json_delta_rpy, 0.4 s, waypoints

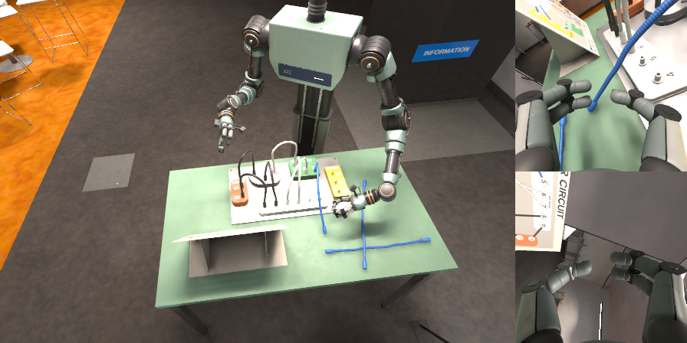R 532 -161 422, 90 44 -1, -17 36 92, 23, tips 0 -20 129, 12 19 131, -12 20 131. L 422 281 105, 45 -78 -43, -86 -26 -43, 23, tips 0 20 129, 12 -20 131, -12 -20 130. Base. Camera 1117 302 1188, -54 -30 -78, -44 90 -4

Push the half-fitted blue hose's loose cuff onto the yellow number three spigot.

{"right": {"position": {"x": 0.9, "y": 0.0, "z": -0.6}, "rotation": {"roll": 0.0, "pitch": -0.1, "yaw": 0.0}, "thumb": {"thumb_x": 0.0, "thumb_y": 0.2, "thumb_z": 0.0}, "index": {"index_x": 0.0, "index_y": -0.1, "index_z": 0.1}, "middle": {"middle_x": 0.0, "middle_y": 0.1, "middle_z": -0.1}}, "left": {"position": {"x": 9.5, "y": 0.5, "z": -8.2}, "rotation": {"roll": 5.6, "pitch": 0.0, "yaw": -4.8}, "grip": 0.21, "thumb": {"thumb_x": 0.0, "thumb_y": 2.0, "thumb_z": 0.0}, "index": {"index_x": 0.0, "index_y": -2.0, "index_z": -1.0}, "middle": {"middle_x": 0.0, "middle_y": -2.0, "middle_z": 0.0}}, "base": {"forward": -0.1, "left": 0.0, "turn_left": 0.0}}
